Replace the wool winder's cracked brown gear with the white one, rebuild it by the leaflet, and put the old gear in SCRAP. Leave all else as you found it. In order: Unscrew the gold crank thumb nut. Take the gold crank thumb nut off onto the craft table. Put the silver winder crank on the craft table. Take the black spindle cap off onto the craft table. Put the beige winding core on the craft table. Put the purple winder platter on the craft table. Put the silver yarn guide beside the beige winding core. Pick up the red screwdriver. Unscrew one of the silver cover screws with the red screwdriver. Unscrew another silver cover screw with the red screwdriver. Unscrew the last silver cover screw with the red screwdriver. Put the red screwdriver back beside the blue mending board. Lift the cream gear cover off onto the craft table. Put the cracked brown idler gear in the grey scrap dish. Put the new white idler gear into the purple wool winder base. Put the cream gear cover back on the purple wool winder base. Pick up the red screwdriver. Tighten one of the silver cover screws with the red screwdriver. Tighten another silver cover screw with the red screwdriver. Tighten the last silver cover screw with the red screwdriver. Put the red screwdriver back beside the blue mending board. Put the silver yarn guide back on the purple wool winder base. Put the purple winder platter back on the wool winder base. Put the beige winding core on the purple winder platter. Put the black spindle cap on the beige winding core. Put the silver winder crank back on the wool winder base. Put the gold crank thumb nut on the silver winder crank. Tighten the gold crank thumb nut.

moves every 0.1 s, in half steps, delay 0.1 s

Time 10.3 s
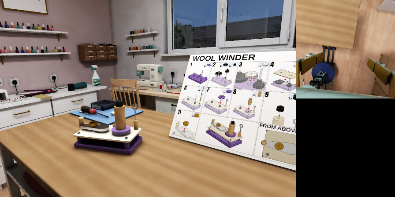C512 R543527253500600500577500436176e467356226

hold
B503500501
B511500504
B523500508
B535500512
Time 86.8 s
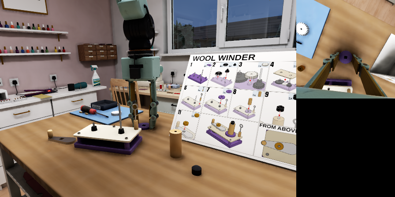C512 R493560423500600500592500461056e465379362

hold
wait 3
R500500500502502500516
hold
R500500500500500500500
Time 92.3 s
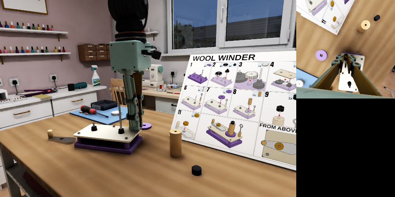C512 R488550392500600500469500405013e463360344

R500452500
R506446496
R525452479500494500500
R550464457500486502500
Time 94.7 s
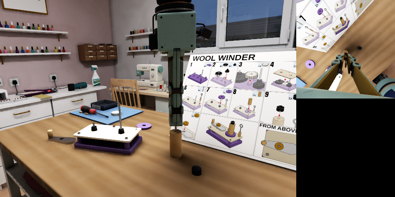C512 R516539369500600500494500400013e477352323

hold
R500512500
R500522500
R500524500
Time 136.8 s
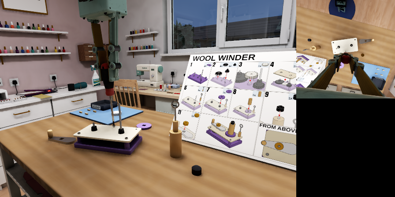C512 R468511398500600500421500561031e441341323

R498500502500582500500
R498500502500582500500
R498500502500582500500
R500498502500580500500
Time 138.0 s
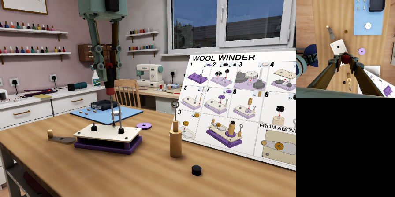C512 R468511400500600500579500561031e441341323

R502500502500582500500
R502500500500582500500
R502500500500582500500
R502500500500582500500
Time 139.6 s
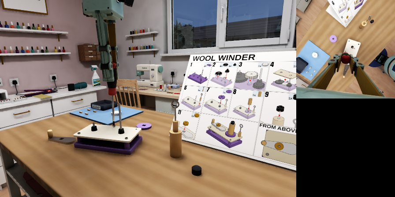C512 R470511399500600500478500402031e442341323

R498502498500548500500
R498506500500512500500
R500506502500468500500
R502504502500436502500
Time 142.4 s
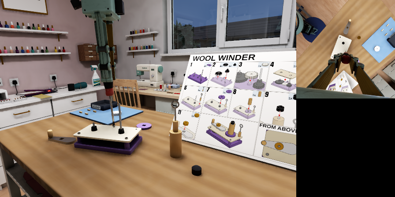C512 R468512399500600500498500600031e441341323

R502504498500414500500
R502504498500416500500
R502504498500416500500
R502504498500416500500
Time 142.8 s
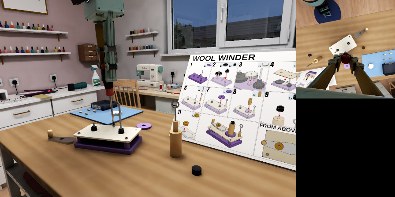C512 R468512398500600500441500581031e441341323

R502504498500426500500
R500504500500456500500
hold
hold
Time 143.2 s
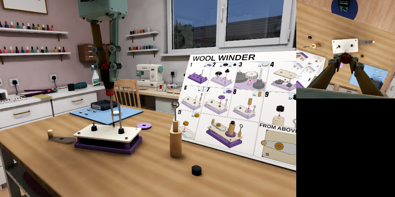C512 R468512398500600500413500549031e441341323

hold
R500500498
R500496500500504500500
R500496500500534500500
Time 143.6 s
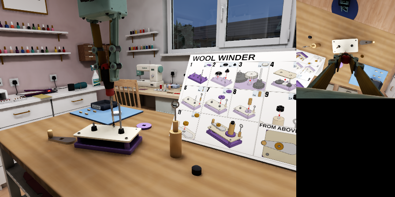C512 R468512398500600500413500550031e441341323

R498496502500564500500
R498500502500578500500
R498500502500580500500
R500500502500582500500
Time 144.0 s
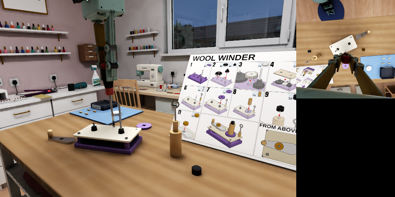C512 R468511398500600500444500583031e441340323

R500498502500582500500
R498498502500580500500
R498500502500580500500
R500500502500580500500
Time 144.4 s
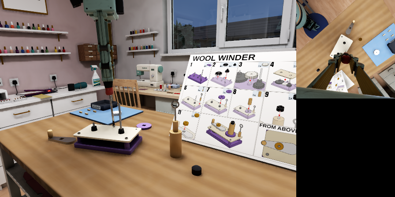C512 R468511399500600500501500600031e441340323

R502500504500580500500
R502500504500582500500
R502500502500582500500
R502500502500582500500
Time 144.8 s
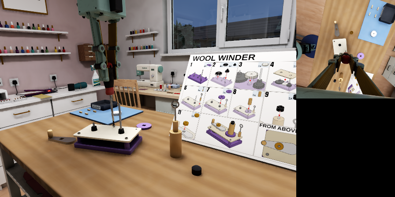C512 R468511400500600500558500581031e441341323

R502500502500582500500
R502500502500582500500
R502498500500584500500
R502498500500584500500
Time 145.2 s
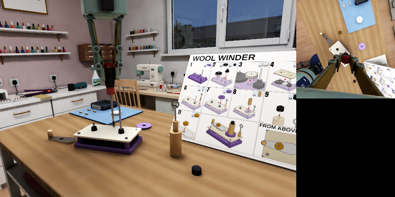C512 R469511400500600500594500533031e441341324

R502500500500584500500
R502500500500584500500
R502500500500586500500
R502502500500566500500
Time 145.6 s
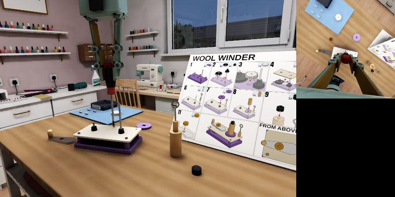C512 R469511400500600500596500471031e441341323

R502506500500532500500
R500506500500490500500
R498504500500448500500
R498504500500422500500
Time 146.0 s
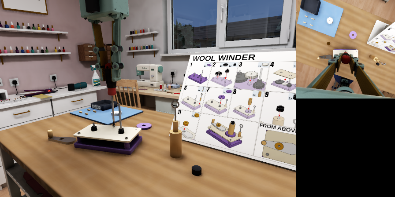C512 R469512400500600500591500459031e442341324

R498504500500414500500
R498504500500414500500
R496504500500414500500
R496504498500414500500
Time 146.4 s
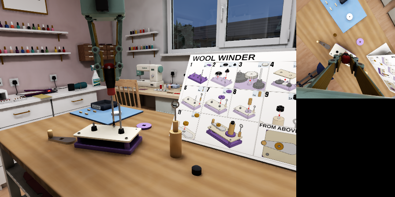C512 R469512400500600500598500520031e441341324

R496502498500414500500
R498502498500414500500
R498502498500414500500
R498502498500414500500
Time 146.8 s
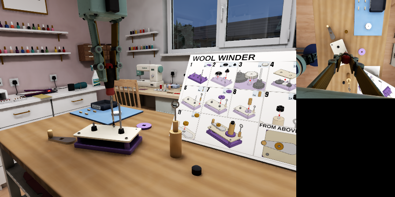C512 R468512400500600500568500574031e441341324

R498502496500416500500
R500502498500418500500
R500502498500422500500
R500502498500448500500
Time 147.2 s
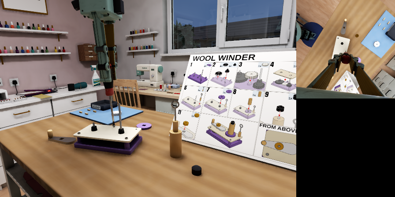C512 R468512399500600500513500599031e441341323

R500502498500480500500
hold
R500502500
hold
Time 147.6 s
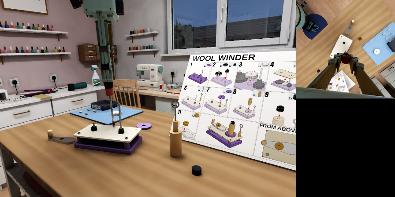C512 R468512399500600500497500600031e441341323

R498492500500502500500
R498482498500510500500
R494474496500536500500
R490474495500562500500
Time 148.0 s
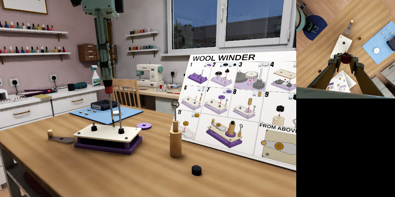C512 R468509399500600500503500600031e440340322

R486480493500576500500
R486486493500580500500
R486490493498582502500
R486492493498582502500
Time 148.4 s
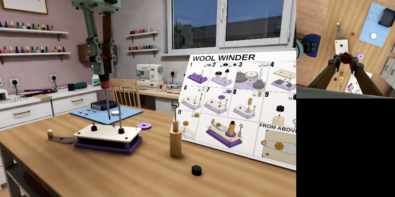C512 R465506397501600501556499583031e438338318

R486494493498582502500
R483494491500582500500
R485494491500582500500
R486496493500582500500
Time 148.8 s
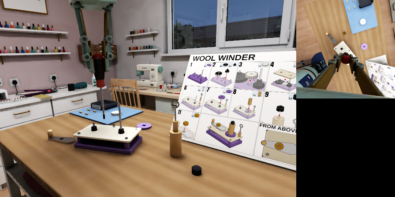C512 R462504396500600500593500536031e436336316

R486498493498582502500
R486498493498582502500
R486496493500582500500
R486498493500582500500
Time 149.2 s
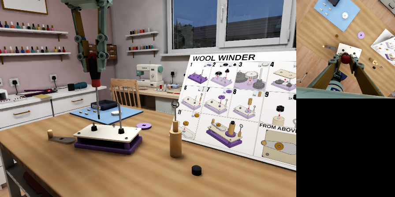C512 R459504394500600500597500476031e435336315

R483498491500582500500
R486500493500582502500
R486500493500582502500
R486500493500582500500
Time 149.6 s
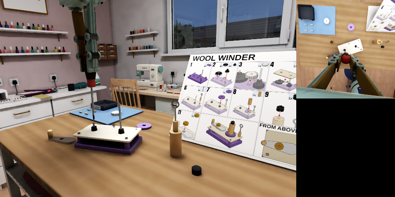C512 R455503392500600500566500425031e433335313

R485500491498582500500
R485500491500582500500
R486502493500582502500
R484502493500582502500
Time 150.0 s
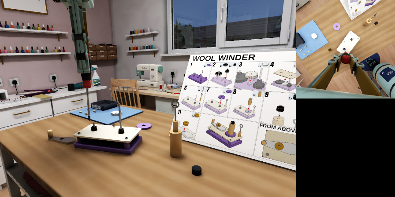C512 R452504391500600500510500401031e431334312

R486502493500582500500
R486504493498582500500
R486504493500580500500
R488506493500578500500
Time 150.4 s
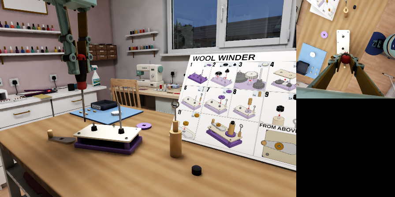C512 R449505389500600500451500413031e430333311

R485504491500578502500
R486506493500578502500
R486508493500580500500
R486512493500580500500
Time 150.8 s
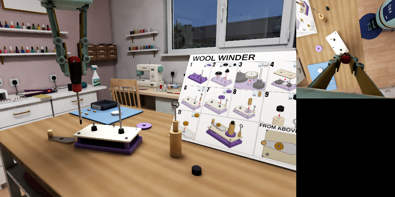C512 R446506388500600500411500454031e429333311

R488514493500570500500
R492516494500552500500
R496512498500530502500
R498506500500512502500
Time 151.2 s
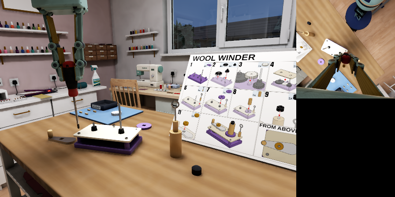C512 R444509386500600500400500498031e428334312

hold
hold
R500500498500500498500
hold
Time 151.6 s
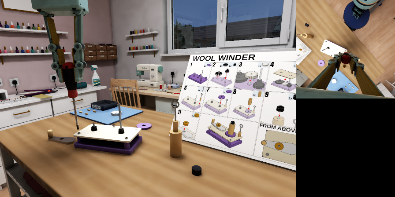C512 R444509386500600500400500500031e428334313

hold
hold
hold
R502508500500502500500
R502516500
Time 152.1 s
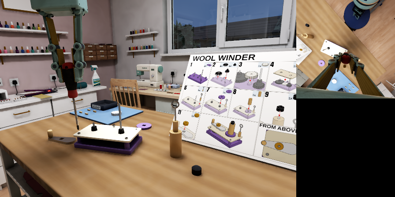C512 R444510386500600500400500500031e428334313

R502518500
R500512500
R500506500
hold
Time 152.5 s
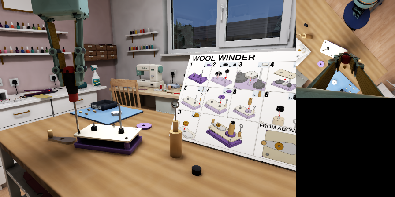C512 R444512386500600500400500501031e429335315

hold
R502506500500466500500
R502506500500432500500
R502504500500418500500
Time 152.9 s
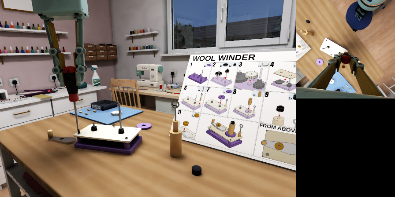C512 R444512386500600500401500485031e429335315

R502504500500418500500
R502504502500418500500
R502504502500418500500
R502504502500416500500
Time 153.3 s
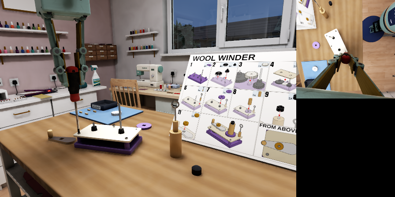C512 R445512387500600500427500432031e429335315

R502504502500416500500
R500504502500414500500
R500504502500414498500
R500502502500416498500
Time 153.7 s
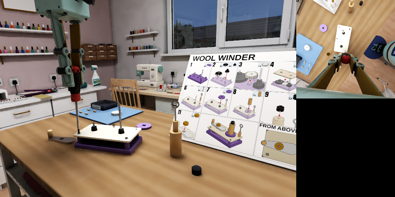C512 R445513387500600500481500402031e429335316

R500502502500416500500
R500502502500414500500
R500502502500414500500
R498502502500416500500
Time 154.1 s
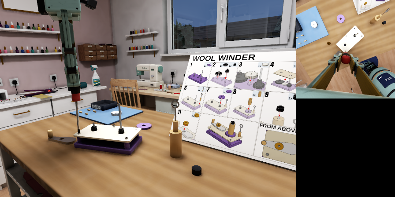C512 R445513387500600500542500409031e429335316

R498502502500416500500
R498502502500414500500
R498502502500414500500
R498502502500416500500
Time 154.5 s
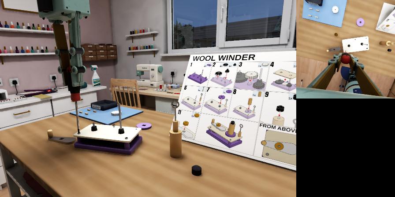C512 R444513388500600500587500451031e429335316

R498502500500416500500
R498502500500416500500
R498502500500416500500
R496502500500416500500
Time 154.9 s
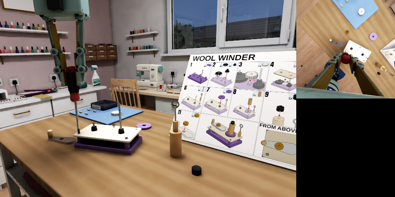C512 R444512388500600500599500510031e429335316

R496502498500414500500
R498502498500414500500
R498502498500416500500
R498502498500416500500
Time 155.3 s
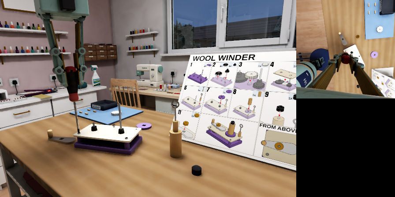C512 R443512388500600500574500567031e428335316

R498502498500414500500
R500502498500414500500
R500502498500416500500
R500502498500418500500
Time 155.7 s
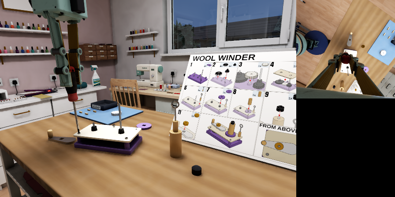C512 R443512387500600500521500598031e428335316

R500502496500418500500
R500502498500418498500
R500502498500418498500
R502502498500418500500
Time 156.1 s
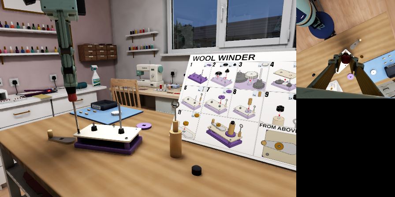C512 R443512387500600500462500592031e428335315

R502502498500418500500
R502502498500418500500
R502502498500420498500
R502502498500442500500
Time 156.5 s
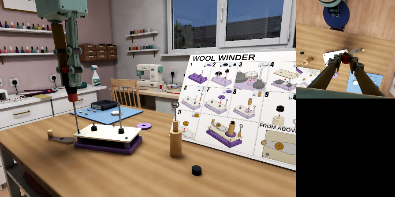C512 R444512386500600500416500554031e428335315

hold
hold
hold
R500500500
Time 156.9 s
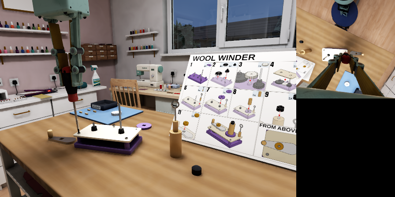C512 R444512386500600500408500538031e428335315

R500496500500504500500
R500496500500534500500
R498496500500566500500
R498498502500580500500
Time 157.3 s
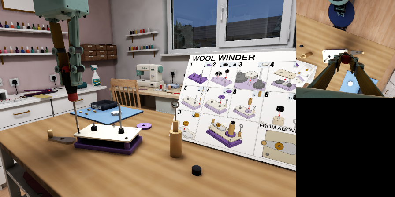C512 R444512386500600500415499553031e428335315

R498500502498580500500
R498500502498580500500
R498500504500582500500
R498500502500582498500
